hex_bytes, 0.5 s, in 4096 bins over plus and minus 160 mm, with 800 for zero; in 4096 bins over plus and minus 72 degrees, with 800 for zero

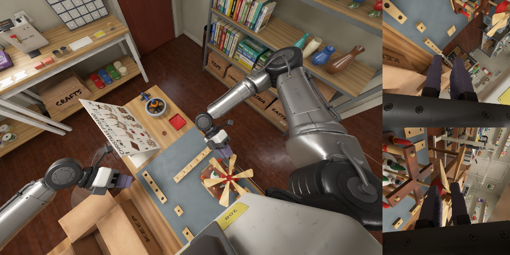R 153 555 104, 58 41 -71, 44 -88 -15, 16. L -235 502 -9, 69 71 -16, 72 -69 7, 16. Base. Head -35 68. Camera 833, 0 93 38, 100 0 0

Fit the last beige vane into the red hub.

9407D8443800800800D41800800800800800800D41800800800800800
